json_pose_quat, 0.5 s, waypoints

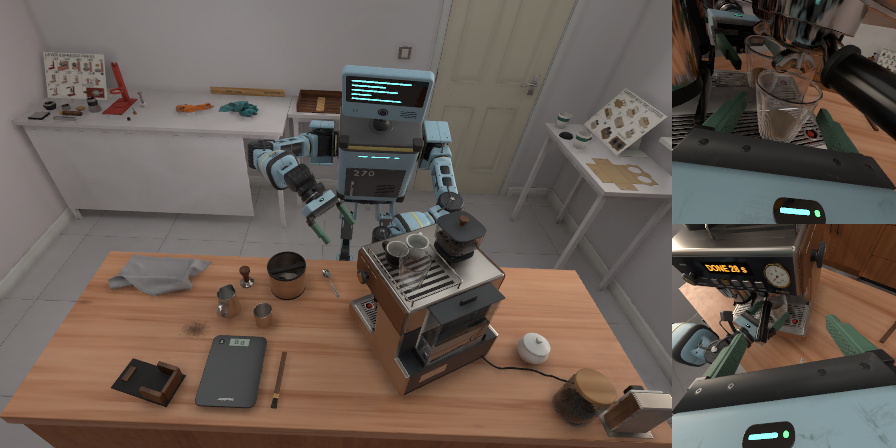R 654 -155 296, 52 65 -56, 78 -63 0, 110. L 737 16 125, 99 8 -13, 8 -100 0, 96. Base. Camera 1509 -165 1075, -75 0 -66, -3 100 3
{"right": {"position": [0.654, -0.155, 0.296], "rotation": [0.202, -0.795, -0.382, -0.426], "gripper": 0.110}, "left": {"position": [0.737, 0.016, 0.125], "rotation": [0.027, -0.752, -0.028, -0.658], "gripper": 0.096}, "base": [0.000, 0.000, 0.000]}

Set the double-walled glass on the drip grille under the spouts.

{"right": {"position": [0.620, -0.199, 0.305]}, "left": {"position": [0.642, 0.027, 0.119], "rotation": [0.019, -0.778, -0.021, -0.628], "gripper": 0.110}}
